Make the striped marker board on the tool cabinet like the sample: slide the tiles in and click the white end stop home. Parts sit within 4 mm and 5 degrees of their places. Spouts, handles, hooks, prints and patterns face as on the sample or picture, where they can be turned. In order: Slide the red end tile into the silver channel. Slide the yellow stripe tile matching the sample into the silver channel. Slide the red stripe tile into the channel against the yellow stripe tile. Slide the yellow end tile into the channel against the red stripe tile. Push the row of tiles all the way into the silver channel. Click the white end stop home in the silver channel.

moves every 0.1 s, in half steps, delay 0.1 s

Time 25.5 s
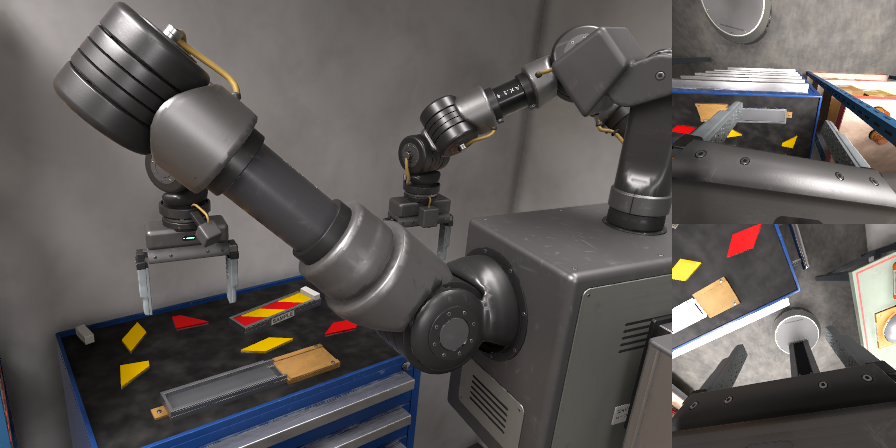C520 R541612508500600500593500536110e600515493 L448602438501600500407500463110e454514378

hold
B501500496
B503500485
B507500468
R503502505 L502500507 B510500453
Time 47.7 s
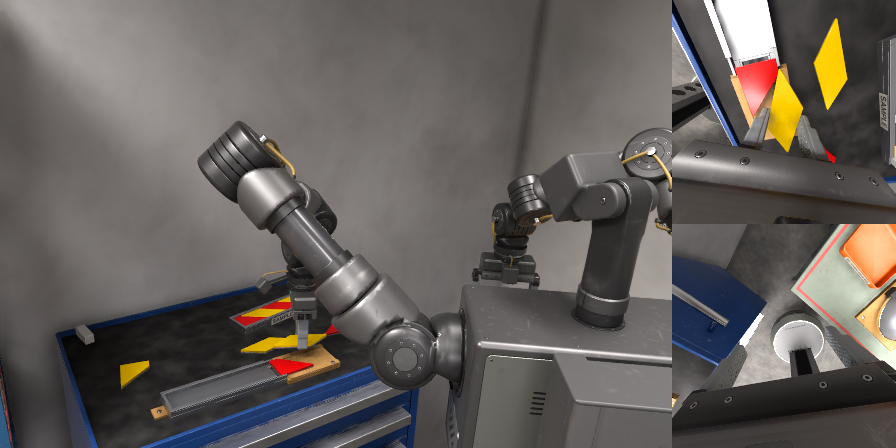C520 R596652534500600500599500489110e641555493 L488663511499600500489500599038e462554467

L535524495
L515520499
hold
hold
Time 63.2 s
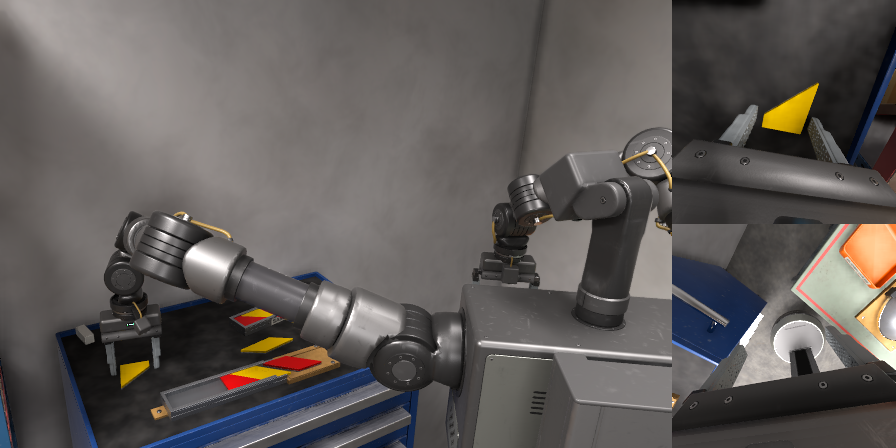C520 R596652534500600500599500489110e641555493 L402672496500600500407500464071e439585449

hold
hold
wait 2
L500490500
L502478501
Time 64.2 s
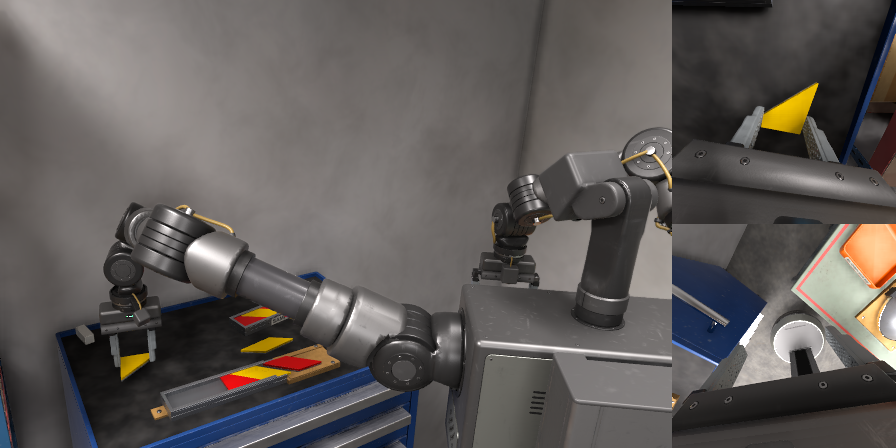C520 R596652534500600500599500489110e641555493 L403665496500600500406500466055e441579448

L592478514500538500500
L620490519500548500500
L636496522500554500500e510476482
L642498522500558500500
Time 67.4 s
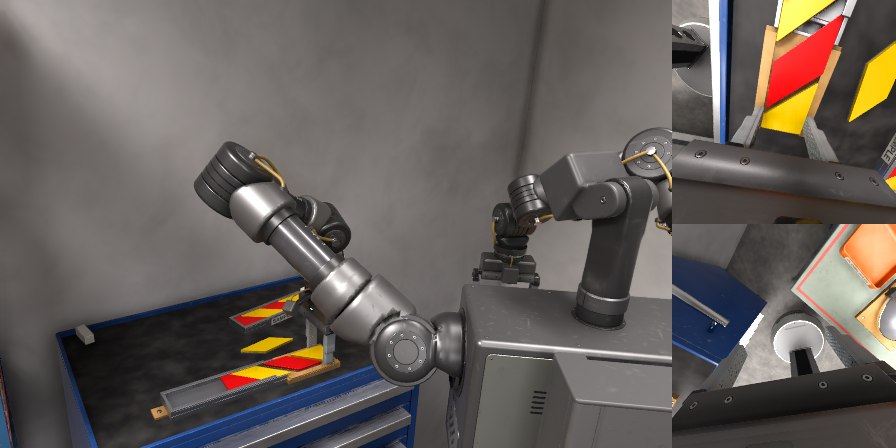C520 R596652534500600500599500489110e641555493 L494669510500600500445500583055e456565473

L466502476
L463500477500498500500
L465500478
L469500479500500500500
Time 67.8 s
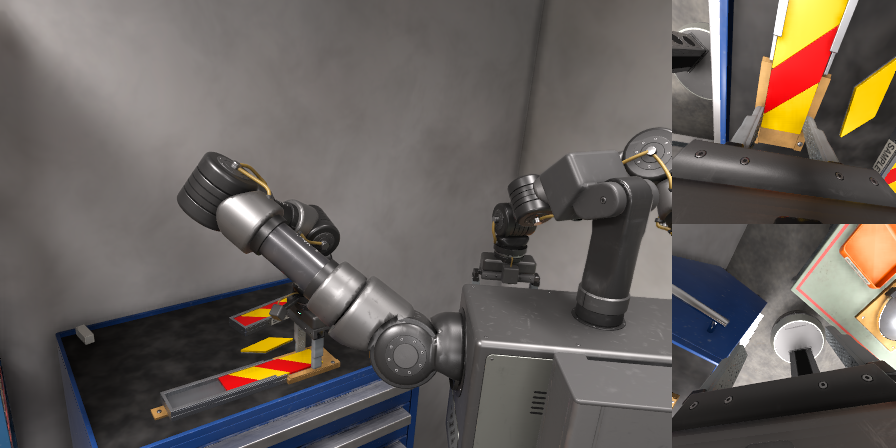C520 R596652534500600500599500489110e641555493 L487670505500600500445500583055e451568465

L476500484499502502500
L482500490
L491500495498502499500
hold
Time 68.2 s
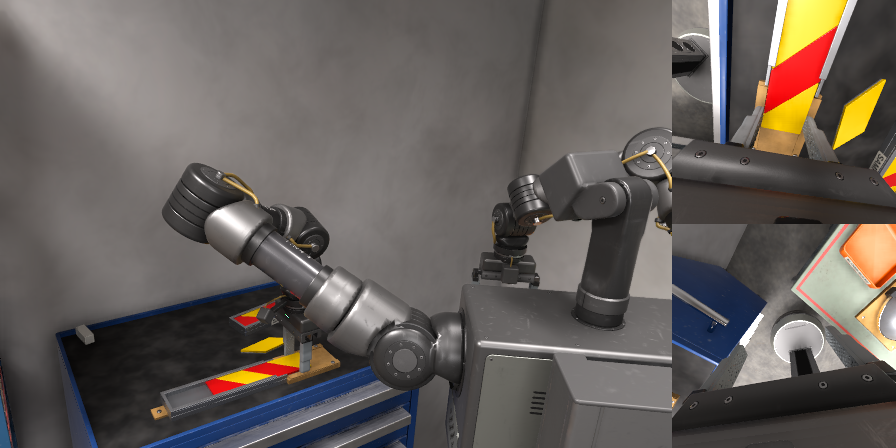C520 R596652534500600500599500489110e641555493 L483670502500600500445500584055e448570461

hold
hold
L500502500500500500508
hold
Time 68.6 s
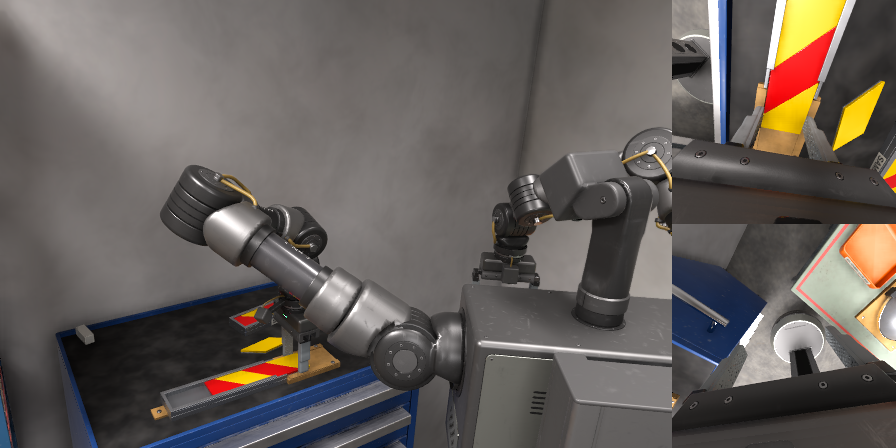C520 R596652534500600500599500489110e641555493 L483670502500600500446500584055e448570461

hold
L500500500
L505498504
L514498509
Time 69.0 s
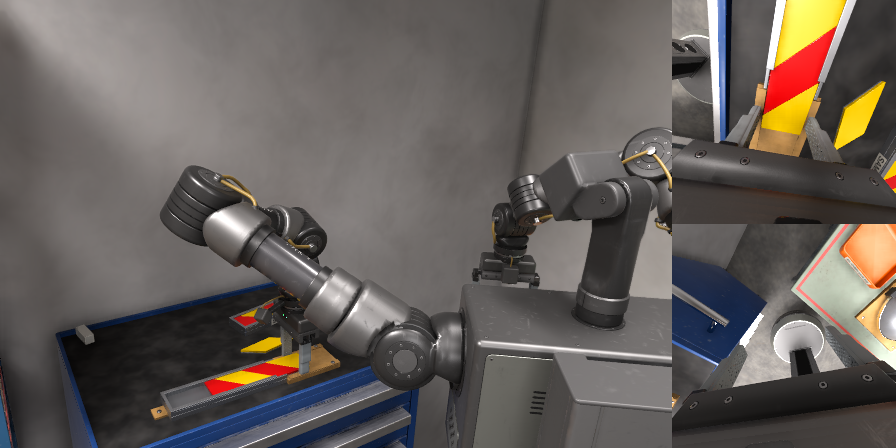C520 R596652534500600500599500489110e641555493 L483670502500600500446501584063e448570461

L525500515
L535500522
L535500522
L530500518
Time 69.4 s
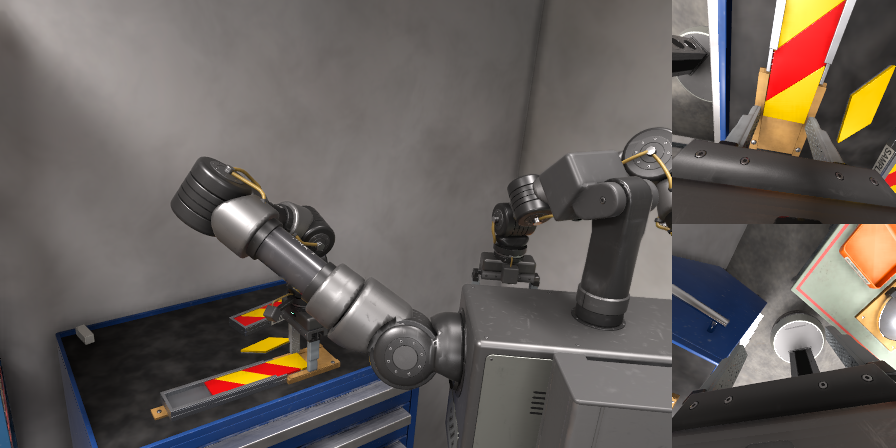C520 R596652534500600500599500489110e641555493 L488670506500600500446500584063e452567468

L518500510
L509500503
L504500501502502501460
L500500500500502500460
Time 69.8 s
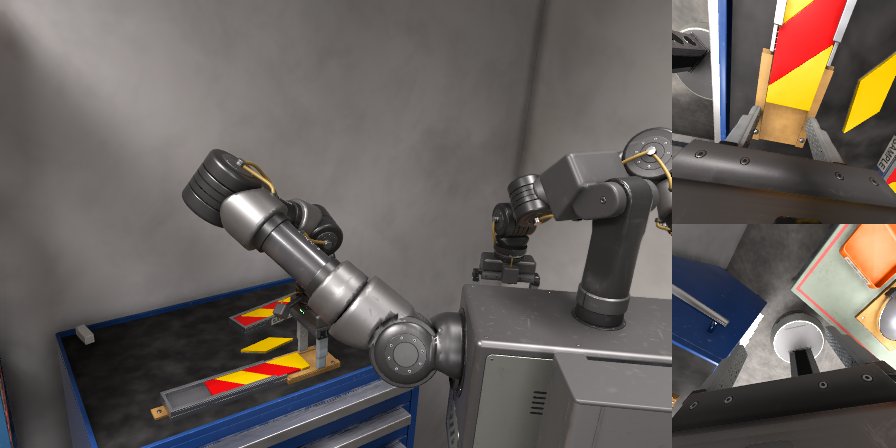C520 R596652534500600500599500489110e641555493 L491670507500600500446500584063e454566471

L500500500500500500460
L500500500500500500465
hold
L500500500500500500500
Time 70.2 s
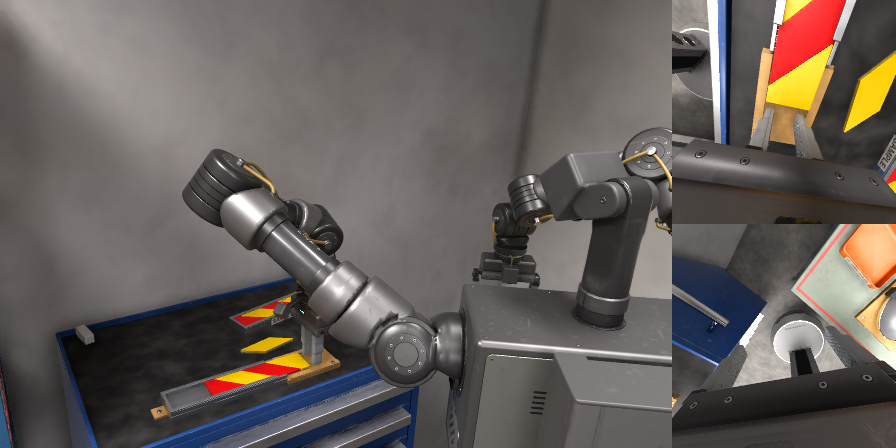C520 R596652534500600500599500489110e641555493 L491670507500600500446500584023e454566471

L498500499
L495500496
L490500492
L480500485
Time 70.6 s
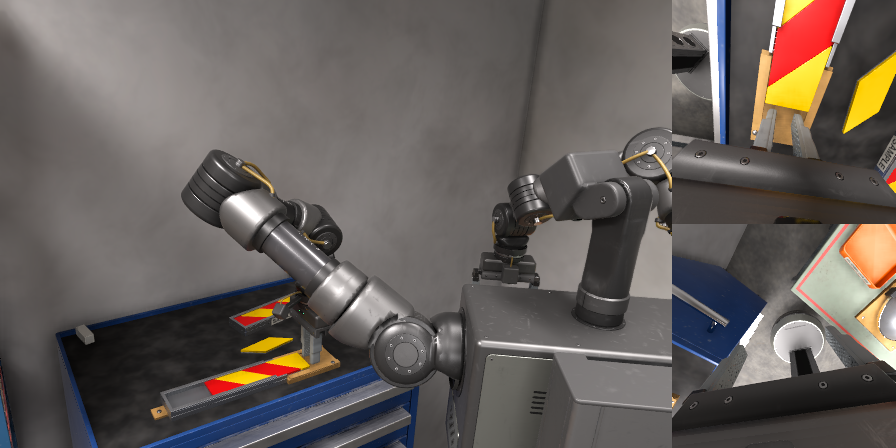C520 R596652534500600500599500489110e641555493 L490670507500600500446500584022e454566470

L469500479
L461500477
L458500473
L458500473
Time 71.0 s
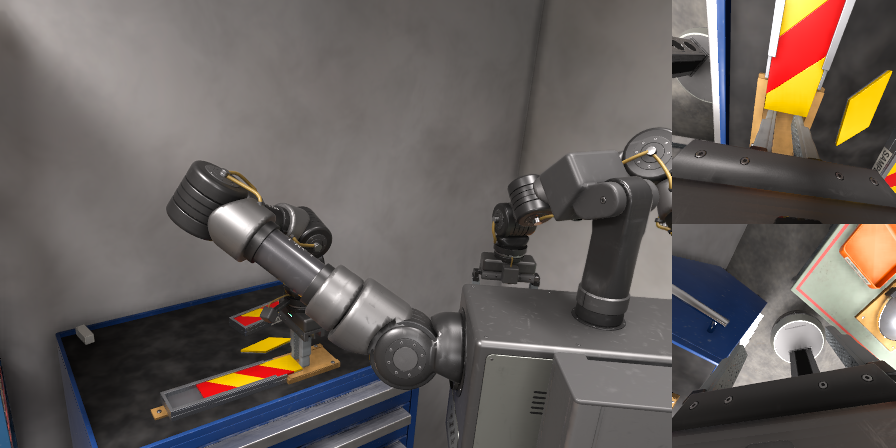C520 R596652534500600500599500489110e641555493 L483670503501600500446500584023e448570461

L458500473
L462500475
L464500475
L471500480
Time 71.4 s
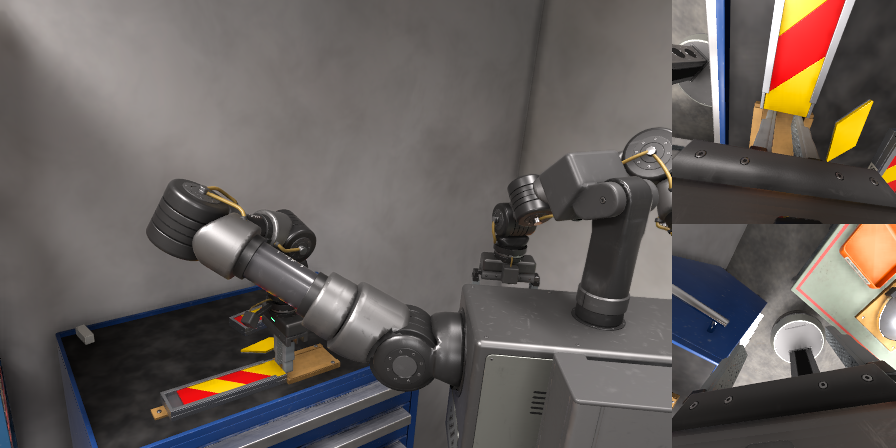C520 R596652534500600500599500489110e641555493 L476670498501600500446500584023e443575452

L478500484
L486500491
L491500495
hold
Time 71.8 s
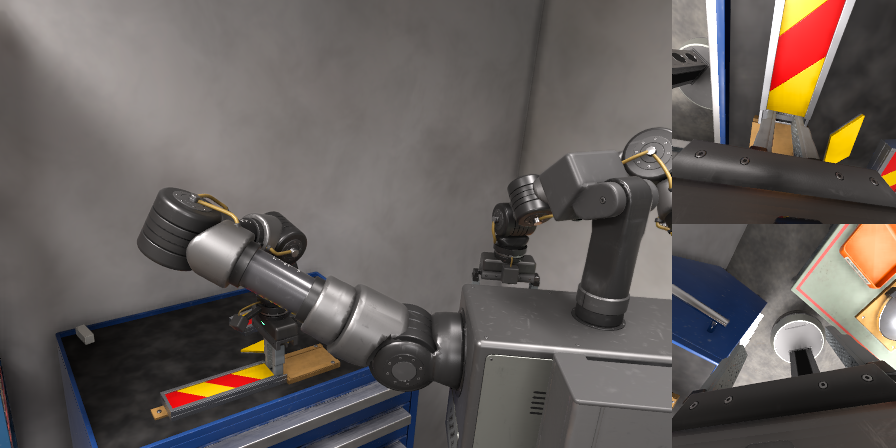C520 R596652534500600500599500489110e641555493 L472670496501600500446500584022e442576448

hold
hold
L504498501
L509496505
L509490505
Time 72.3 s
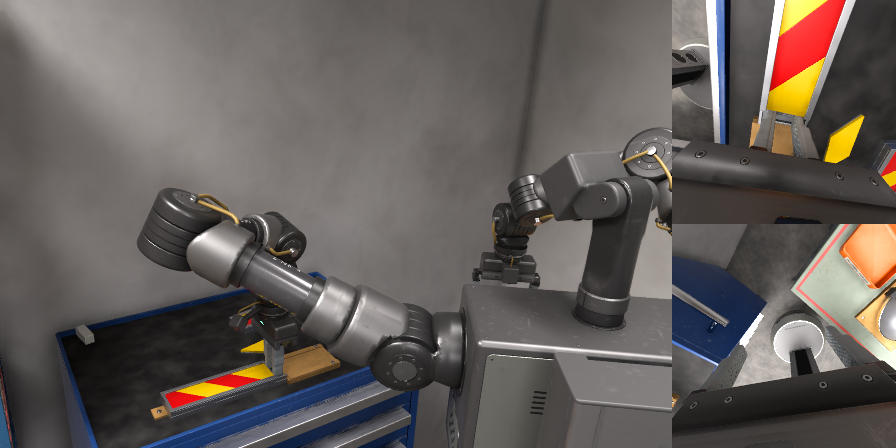C520 R596652534500600500599500489110e641555493 L472670496501600500446500584022e442576448

L505484504
L499474502503498499500
L491468503503494497513
L468468508504484495500
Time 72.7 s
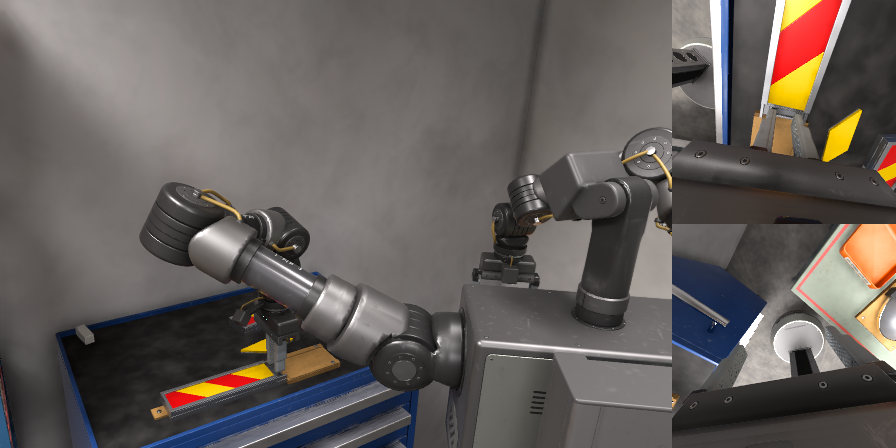C520 R596652534500600500599500489110e641555493 L473666497501600501446500584022e444573446

L441474514504472495500
L410484523506456496500
L387492528506446496500
L375498532506440494500
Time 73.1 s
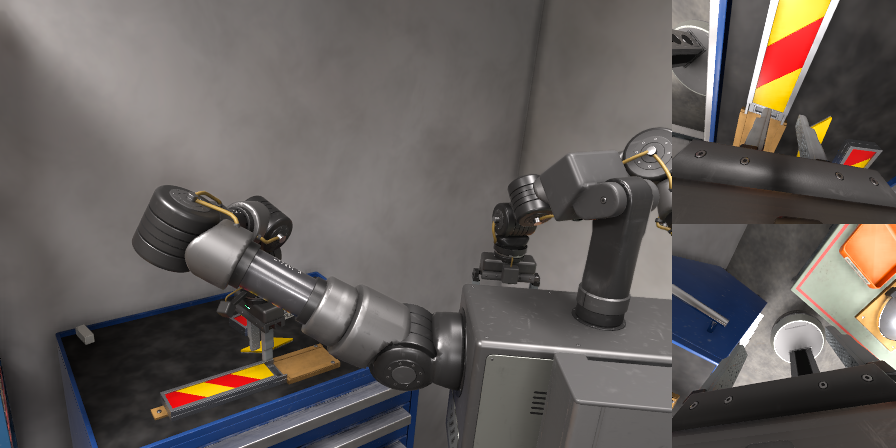C520 R596652534500600500599500489110e641555493 L460662500504600504429500570035e442574439

L371500533508440494500
L371500533509438497500
L371500533509438499500
L371498533511438499500
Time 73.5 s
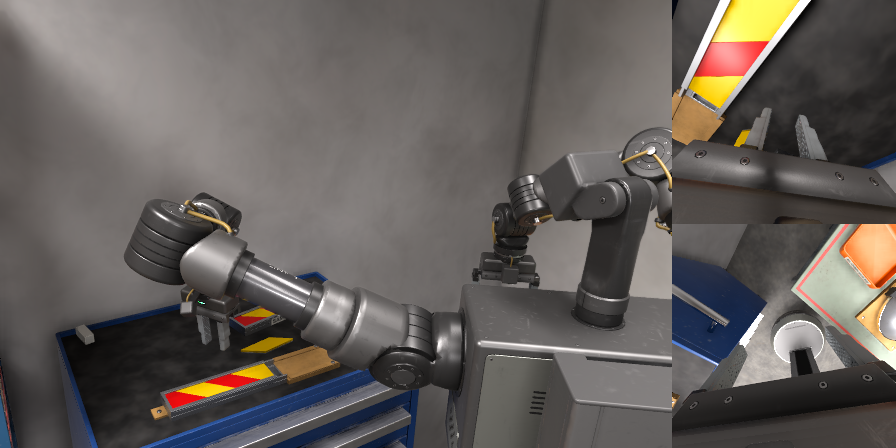C520 R596652534500600500599500489110e641555493 L439662506506599510409501541035e441577439

L371500533510440501500
L368500534510438501500
L371500533510438501500
L375500532509442503500
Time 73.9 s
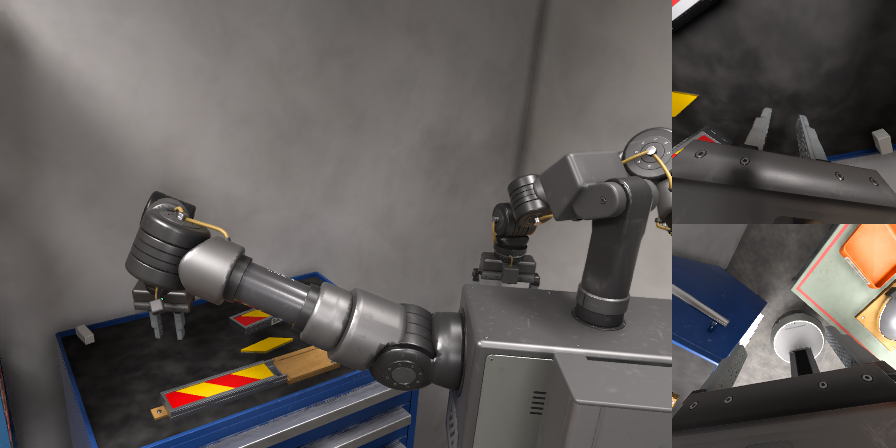C520 R596652534500600500599500489110e641555493 L410661513500598519400501495035e439584447

L380500530507444504500
L387500528507448504500e517508588
L396502529507450504500e522508592
L400502528505454504500e524522592
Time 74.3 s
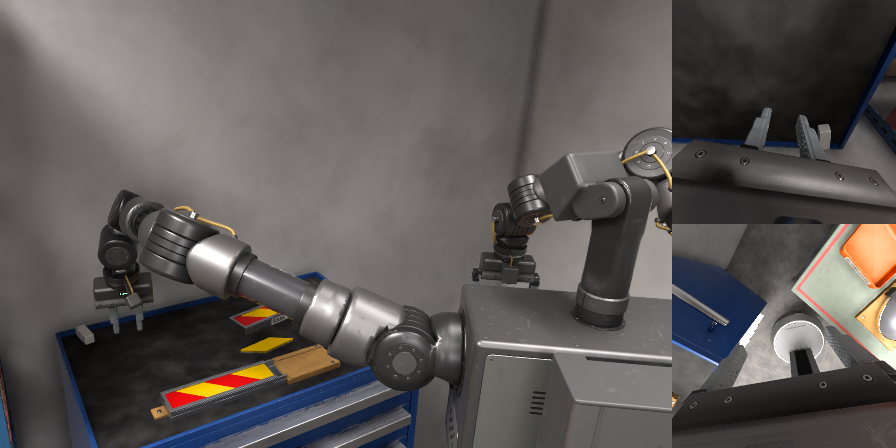C520 R596652534500600500599500489110e641555493 L390662518492597521407501463035e440586459

L410506525505458504500e520546587
L417508521503462503500e515570577
L437510517503470503500
L458508511503480503500
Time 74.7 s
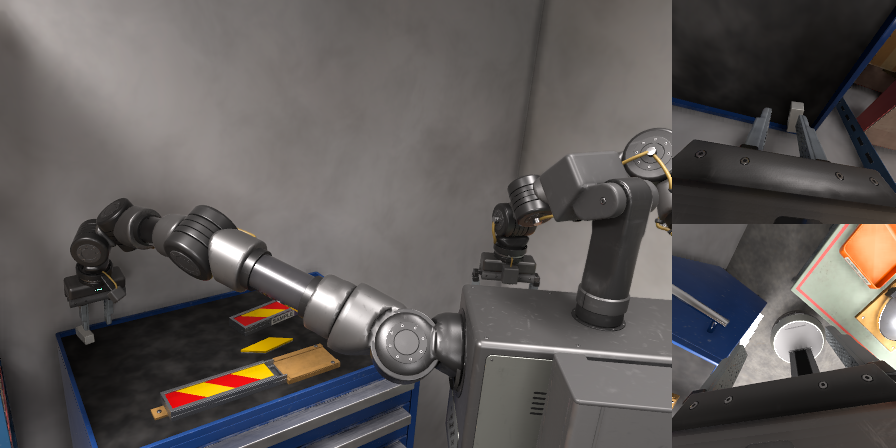C520 R596652534500600500599500489110e641555493 L371662522484597521422501437035e445594476

L479506506
hold
hold
hold
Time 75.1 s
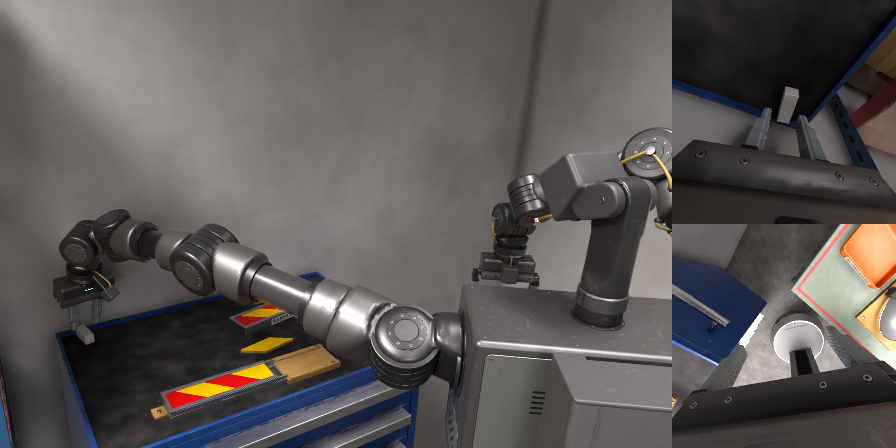C520 R596652534500600500599500489110e641555493 L366663523481596520428500431035e445602480

hold
L498508499
L497514497e496504494
L497520497e496504492
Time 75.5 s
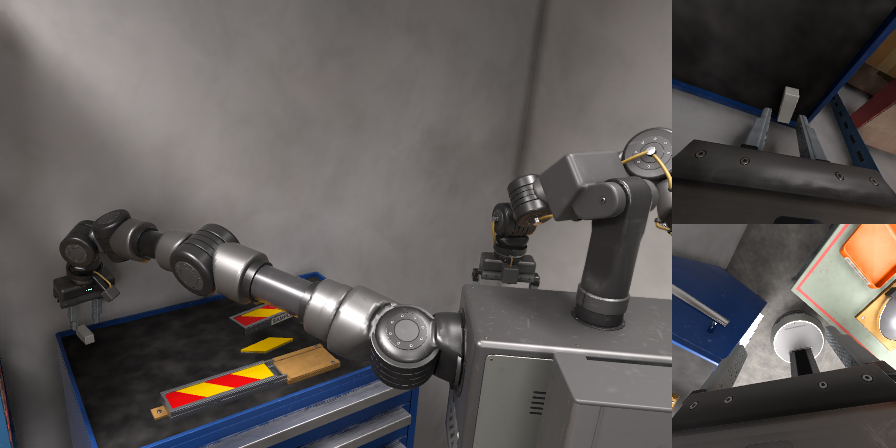C520 R596652534500600500599500489110e641555493 L366663523481596520428500431035e445602480

L497520497e496504492
L498518499
L500512500
L502506501
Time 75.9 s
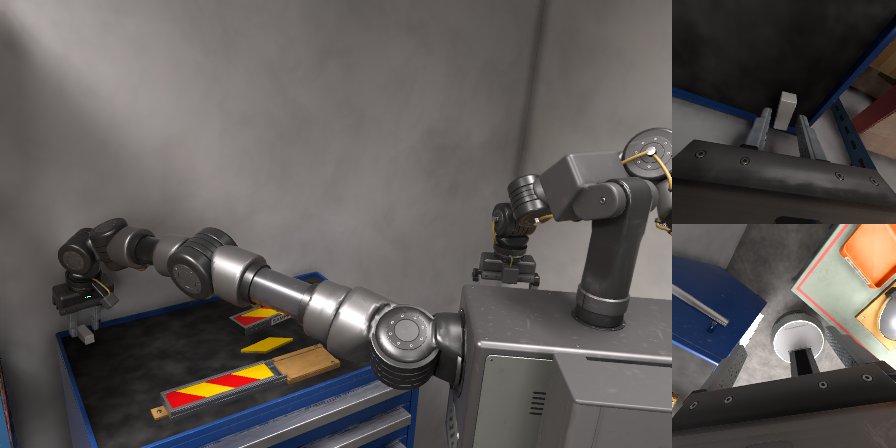C520 R596652534500600500599500489110e641555493 L365667523481596520428500431035e444603479

hold
hold
hold
L500500500500500500474
hold
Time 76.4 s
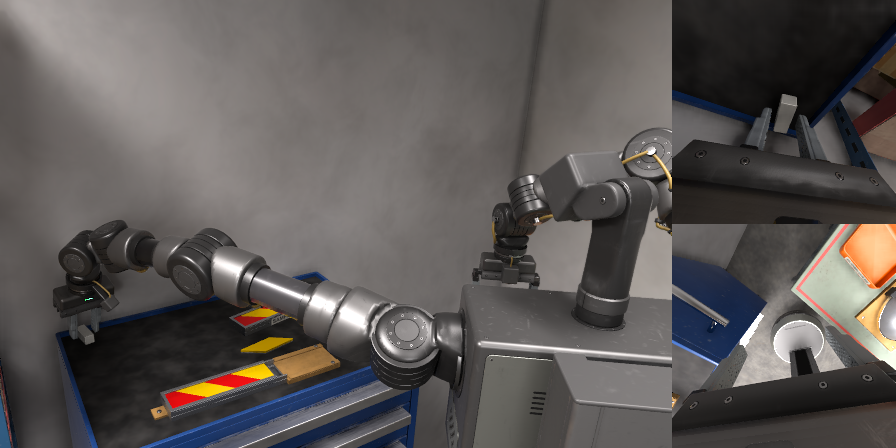C520 R596652534500600500599500489110e641555493 L365668523481596520428500431035e444604479

hold
hold
hold
hold
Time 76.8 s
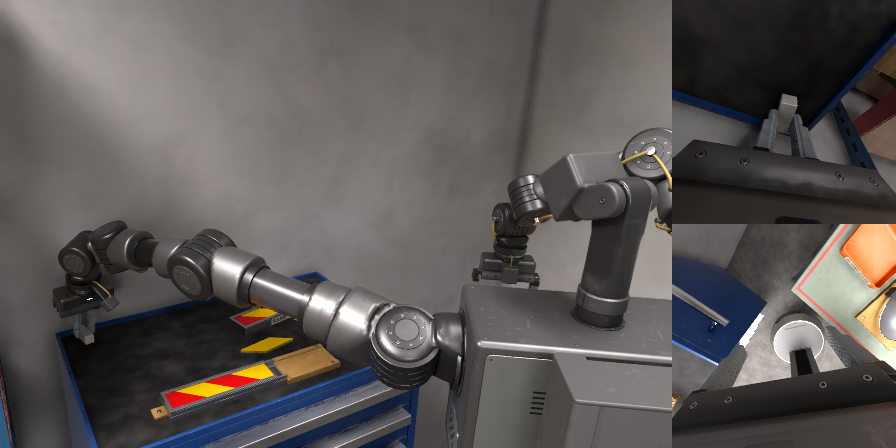C520 R596652534500600500599500489110e641555493 L365669523481596520428500431019e444604479

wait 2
L500488500
L502478501
L503462499500502500500
L507454498500506500500
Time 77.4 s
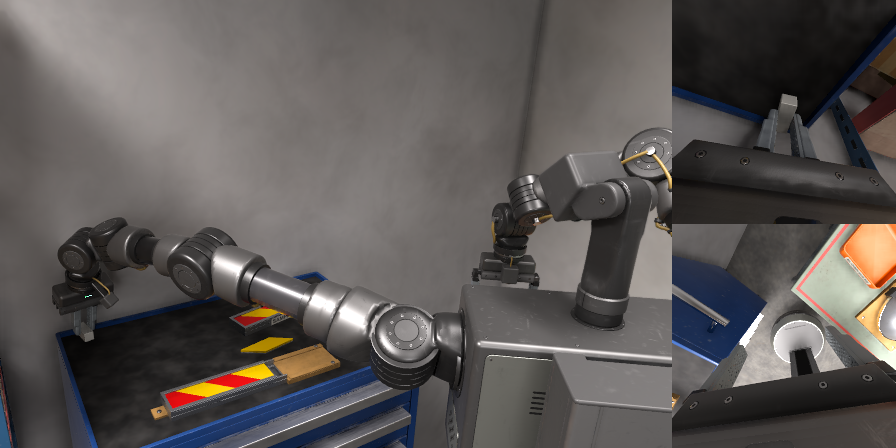C520 R596652534500600500599500489110e641555493 L365666523481596520428500431019e444603479

L523452495499520502500
L543462491497536501500
L564474485498554499500
L580486480498566499500e494428430
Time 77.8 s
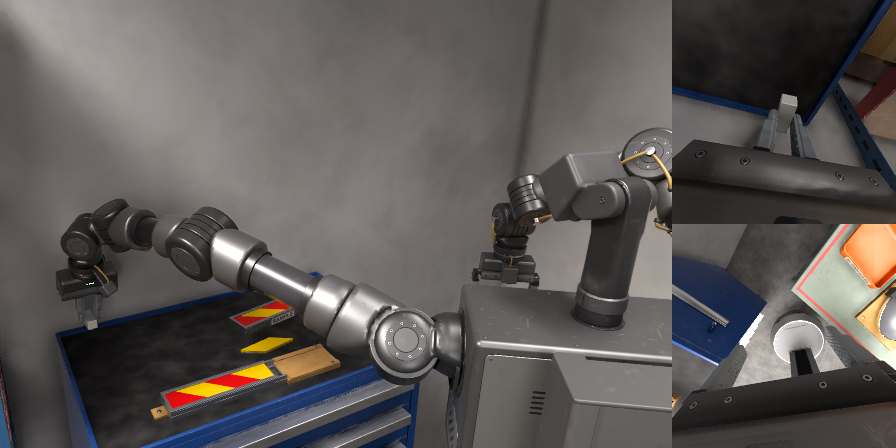C520 R596652534500600500599500489110e641555493 L370658522484596523417500444019e445593476

L593494480500578500500e489444418
L606498480498590499500e495448418
L613500476498598499500
L618500474498602499500
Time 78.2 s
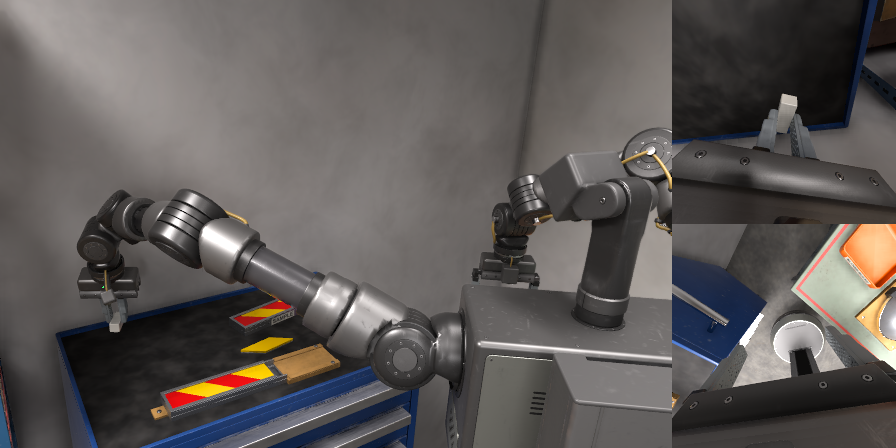C520 R596652534500600500599500489110e641555493 L389657519498596528400499496019e443580460

L621498473499602497500
L621498473499602497500
L619498472499602497500
L617500471498602499500
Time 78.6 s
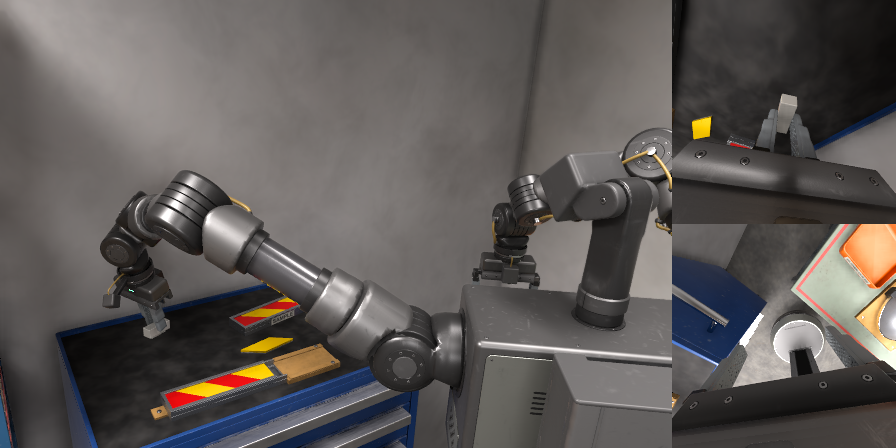C520 R596652534500600500599500489110e641555493 L415657512518596520426500567019e447568451

L615500471498600499500
L615498471500602500500e548442527
L615498471501600498500e554442535
L613498470499602497500e558444542
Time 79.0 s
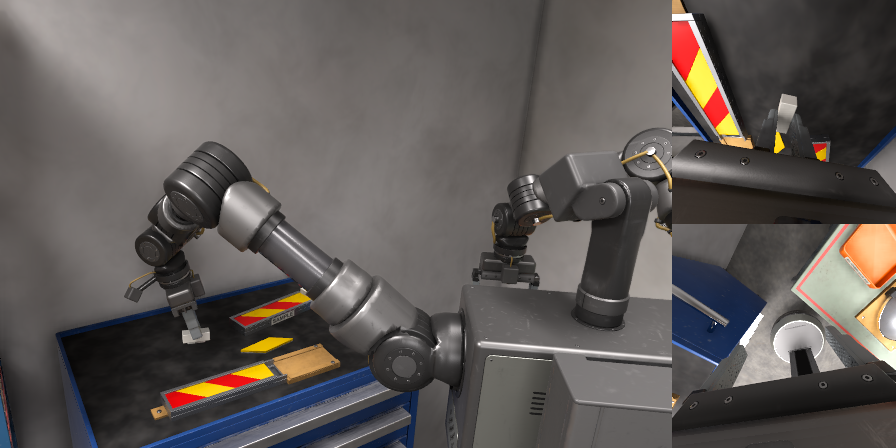C520 R596652534500600500599500489110e641555493 L437657506526596505485500599019e456556454

L611500471499600497500e548456533
L611500471498602499500e532472519
L607504470500598500500e515488505
L602508471498596499500e499502504
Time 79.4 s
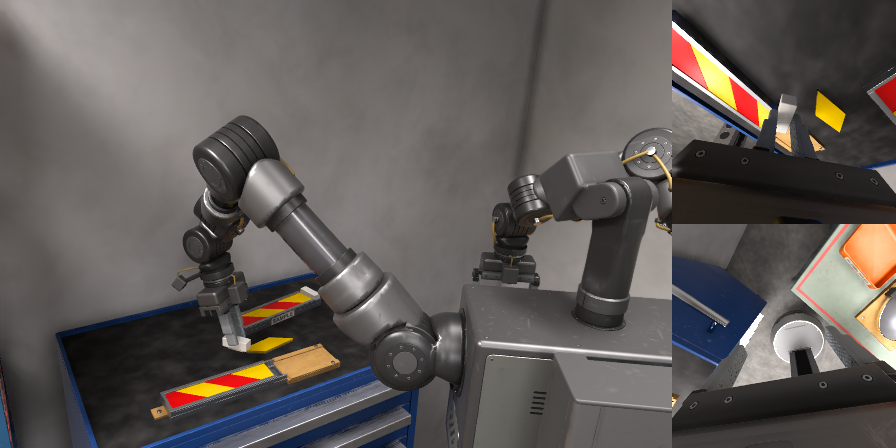C520 R596652534500600500599500489110e641555493 L459658500523596486550500587019e463550458

L586514476498582499500e487516508
L563520483498562499500e481524513
L537524489501538498500e480524510
L518522496501518498500e481524506
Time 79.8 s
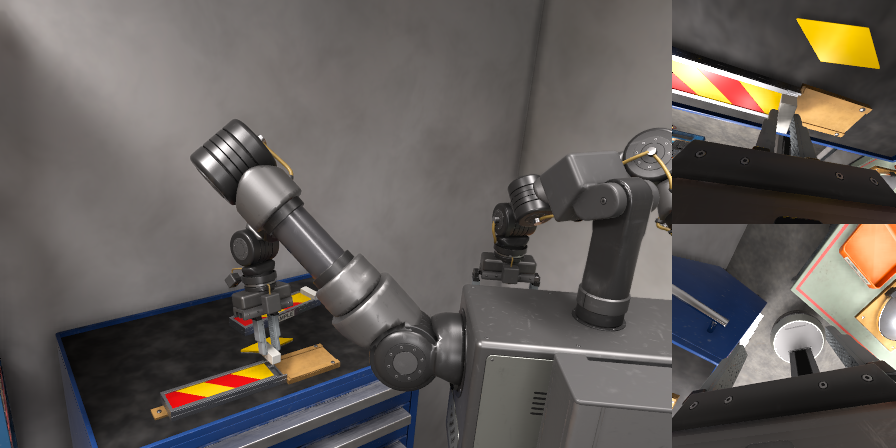C520 R596652534500600500599500489110e641555493 L472661496515596477583500556019e460554460

L507514498e484520503
L501506498500500500500e491512501
hold
hold
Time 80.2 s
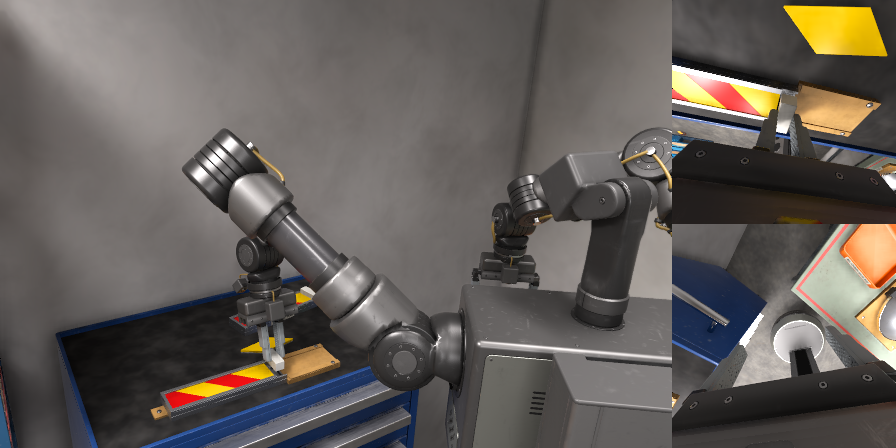C520 R596652534500600500599500489110e641555493 L472663496515596477584500554019e458556461

L502500501
hold
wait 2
L502500501502500501500
L504502501503500503500
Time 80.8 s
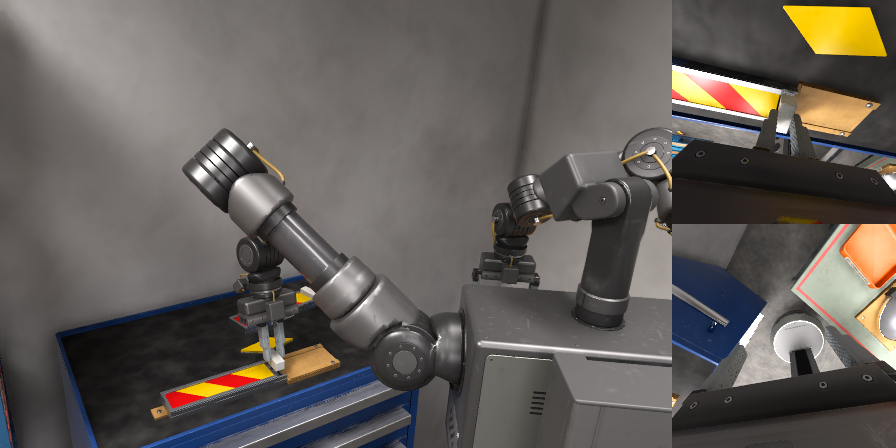C520 R596652534500600500599500489110e641555493 L473663496515596477584500554019e458556460

L504504499505500504500
L504504499507500504500
L504506499507500504500
L503508499507500504500
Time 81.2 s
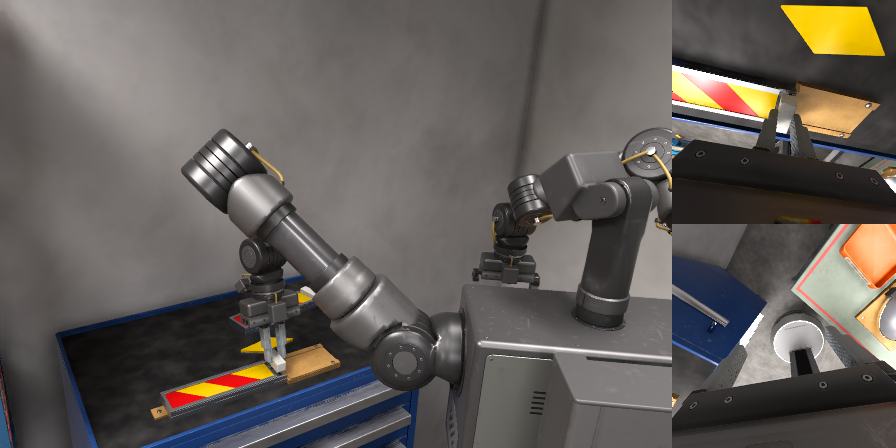C520 R596652534500600500599500489110e641555493 L473664496513597480584500554019e458556459

L503508499
L501506498
L503504497
L504502495498500499500
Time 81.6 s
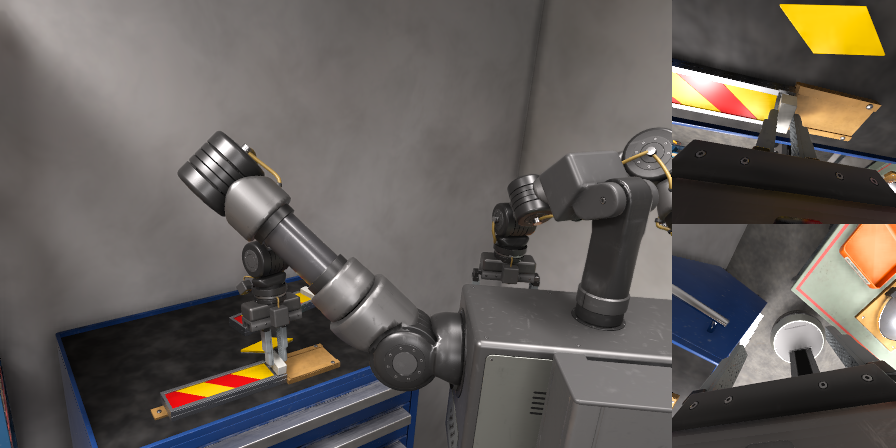C520 R596652534500600500599500489110e641555493 L474665496511598483584500554019e457557458

L503502497493500496500
L500504500492500493500
L499506502491500495500
L499508502495500496500
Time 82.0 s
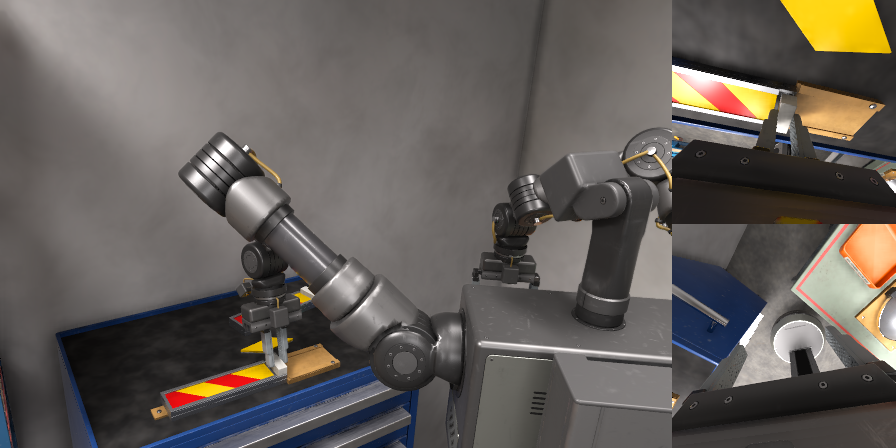C520 R596652534500600500599500489110e641555493 L474666496513597479584500554019e457558460

L501508503
L501508503
L501504503
L501504503500500500500
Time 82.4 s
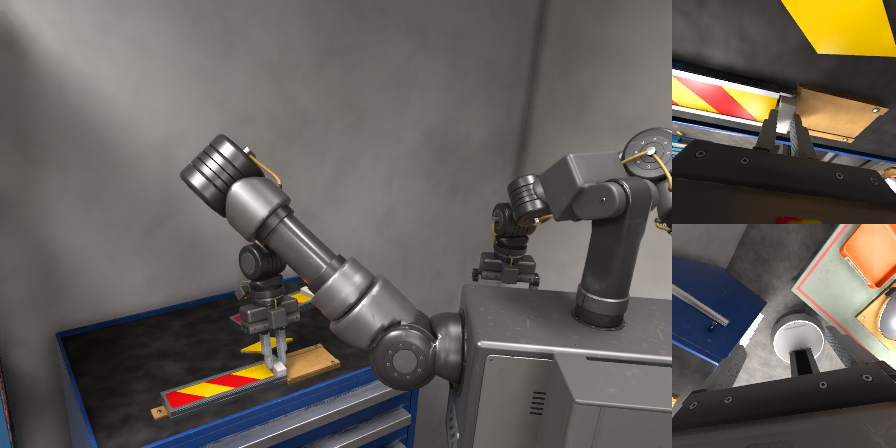C520 R596652534500600500599500489110e641555493 L474667496515596477584500554019e456559462

hold
hold
L501504503503500499510
L501504503503500499508
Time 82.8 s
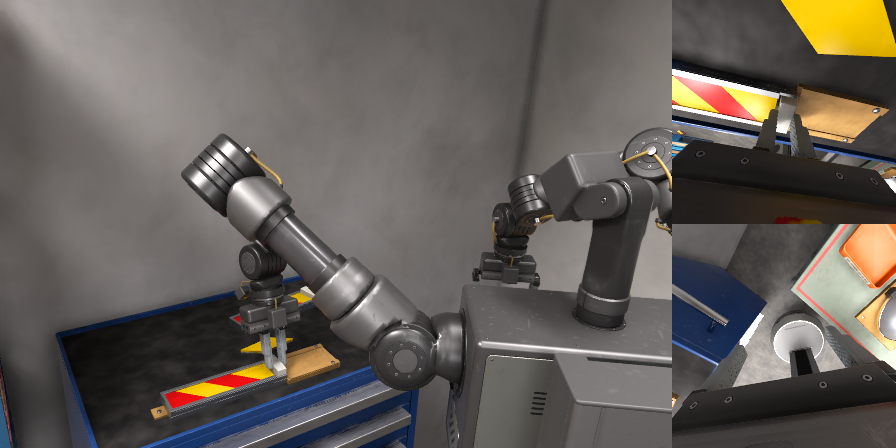C520 R596652533500600500599500489110e641555493 L474667496515596476584501554019e457559463

hold
L500500500500500500500
hold
L501494498505500504500
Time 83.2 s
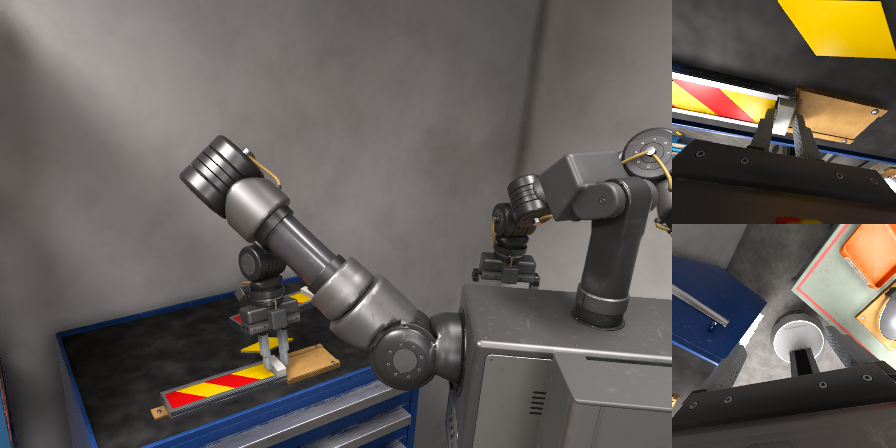C520 R596652534500600500599500489110e641555493 L474668496515596477584500554027e456559463

L500490500512500508500
L500486500519500513500
L500484500525500515500
L500486500525500515500
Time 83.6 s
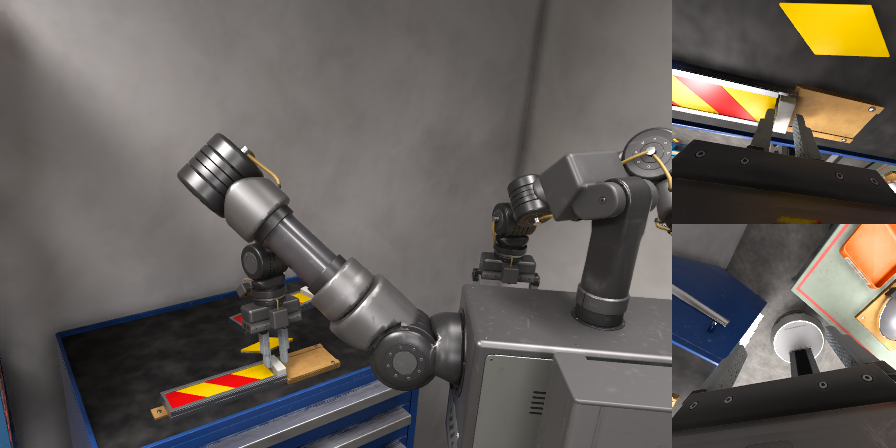C520 R596652534500600500599500489110e641555493 L474666496511598483584500554027e456557458

L500492500523500514482
L500496500515500511500
L500500500508500507500
L500504500503500503500
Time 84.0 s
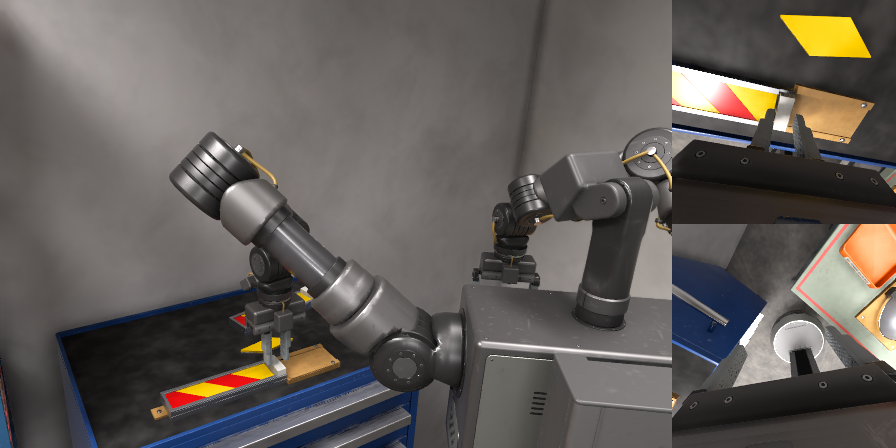C520 R596652533500600500599500489110e641555493 L473664496501600499584500554018e456555451

L500510500
L500516500
L500520500
L500526500
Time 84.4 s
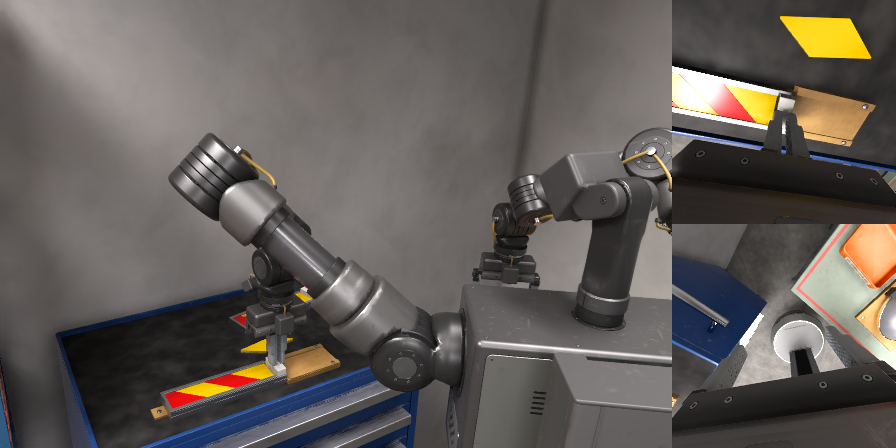C520 R596652534500600500599500489110e641555493 L473665496500600500584500554007e455556451

L500532500
L500534500
L500536500
hold
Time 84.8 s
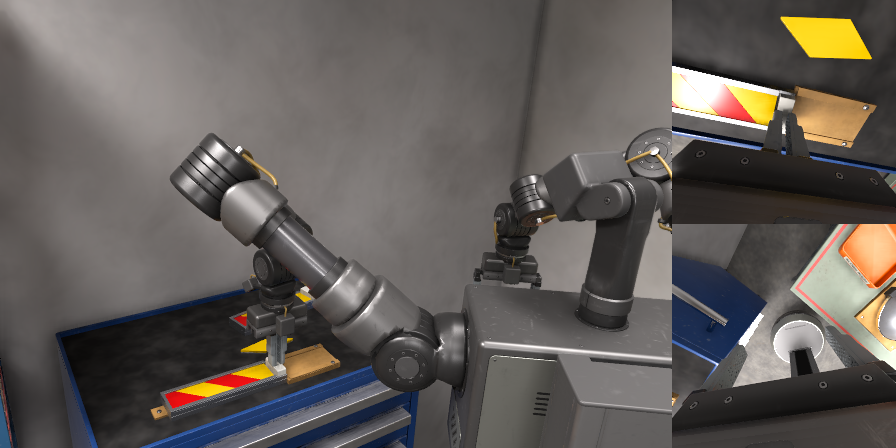C520 R596652533500600500599500489110e641555493 L473666496499600500584501554007e455556452

hold
hold
L500524500
L500514500
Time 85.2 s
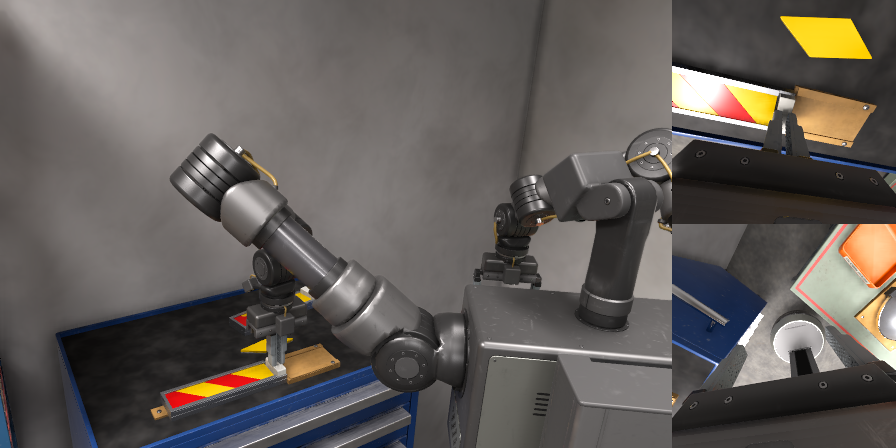C520 R596652533500600500599500489110e641555493 L473666496499600500584501554007e455557452

L500504500
L500496500500500500522
L500494500
hold
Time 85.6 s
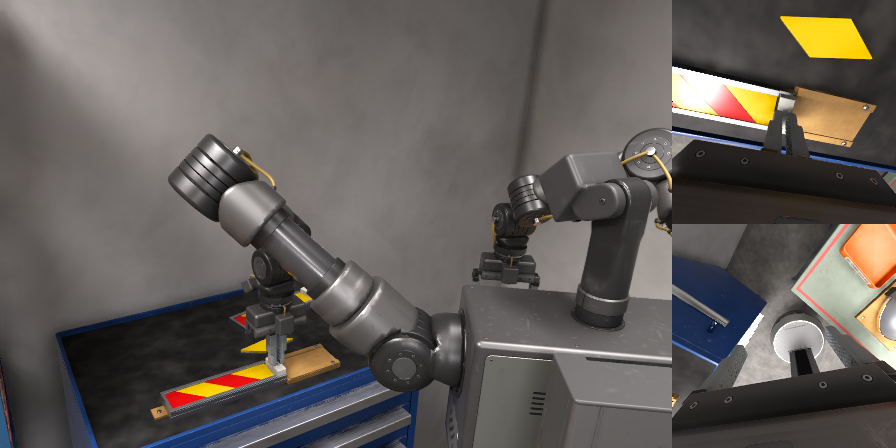C520 R596652534500600500599500489110e641555493 L473665496500600500584500554020e455556451

hold
hold
hold
hold
L500506500
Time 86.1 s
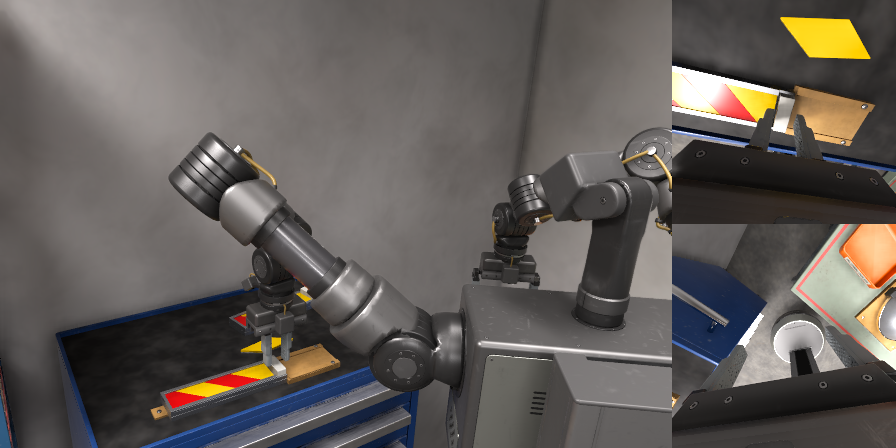C520 R596652534500600500599500489110e641555493 L473665496500600500584500554029e456556451

L500510500
L500514500
L500512500
hold
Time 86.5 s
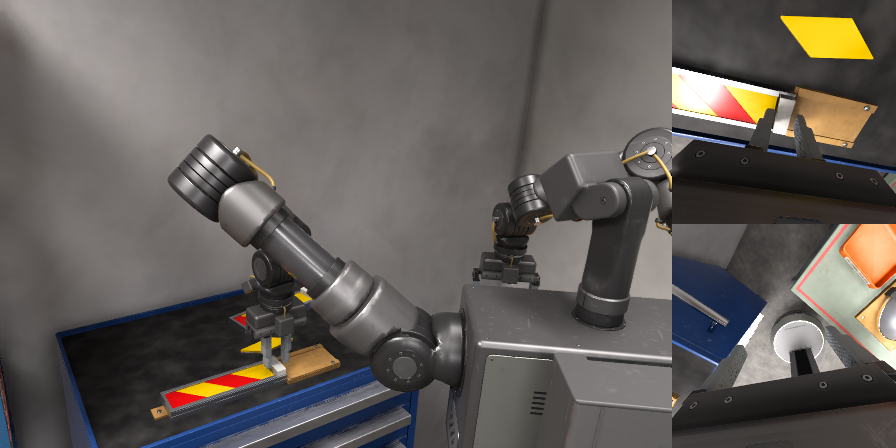C520 R596652534500600500599500489110e641555493 L473667496500600500584500554029e454557452

L501504498
hold
L500500500500500500480
L500500500
